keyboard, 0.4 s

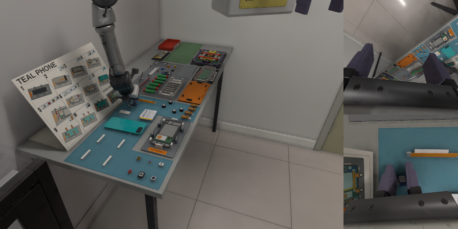R -187 581 988, 10 82 57, 99 0 -17, 20. L 383 122 674, 0 100 0, -97 0 -24, 94. Base. Camera 1413, 0 56 83, 100 0 0

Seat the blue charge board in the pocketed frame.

R> x12
